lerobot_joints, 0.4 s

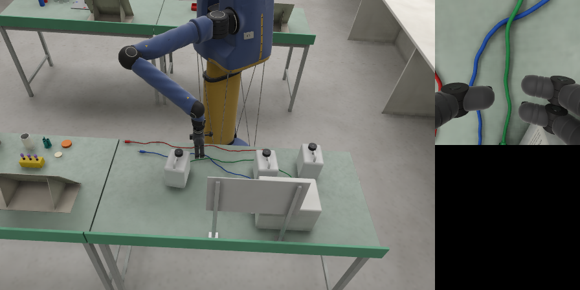R joints 91 91 -120 121 -65 -14 143, 428 -600 75, 0 0 -100, 90 -44 0, 25, tips 0 -24 158, 15 23 160, -15 22 160. Torso joints 932. Base. Camera 1556 -1356 1577, -54 43 -73, 58 81 5
{"j1.pos": 91.2, "j2.pos": 90.7, "j3.pos": -120.0, "j4.pos": 120.8, "j5.pos": -64.6, "j6.pos": -14.5, "j7.pos": 142.9, "grip.pos": 16, "thumb_x.pos": 0.0, "thumb_y.pos": -24.4, "thumb_z.pos": 158.4, "index_x.pos": 15.2, "index_y.pos": 22.7, "index_z.pos": 160.1, "middle_x.pos": -15.2, "middle_y.pos": 22.5, "middle_z.pos": 160.0, "t1.pos": 932.0, "forward.pos": 0.0, "left.pos": 0.0, "turn_left.pos": 0.0}

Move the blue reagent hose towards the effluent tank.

{"j1.pos": 87.5, "j2.pos": 87.1, "j3.pos": -121.8, "j4.pos": 119.2, "j5.pos": -59.3, "j6.pos": -16.9, "j7.pos": 143.2, "grip.pos": 16, "thumb_x.pos": 0.0, "thumb_y.pos": -24.4, "thumb_z.pos": 158.4, "index_x.pos": 15.2, "index_y.pos": 23.2, "index_z.pos": 160.4, "middle_x.pos": -15.2, "middle_y.pos": 22.7, "middle_z.pos": 160.1, "t1.pos": 932.0, "forward.pos": 0.0, "left.pos": 0.1, "turn_left.pos": 0.0}
